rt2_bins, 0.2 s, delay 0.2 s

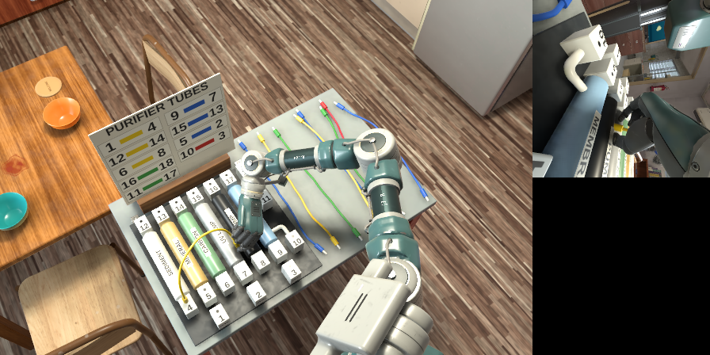R 458 -217 854, 30 57 -76, -78 60 14, 12, tips 15 28 124, 15 67 125, 6 44 74, -10 40 66, -21 39 60. Base. Camera 132 190 2092, 25 -43 -87, -87 -49 -1

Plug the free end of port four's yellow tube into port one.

0 128 128 128 128 128 128 243 128 129 128 129 126 128 128 128 128 128 128 128 128 128 128 128 128 128
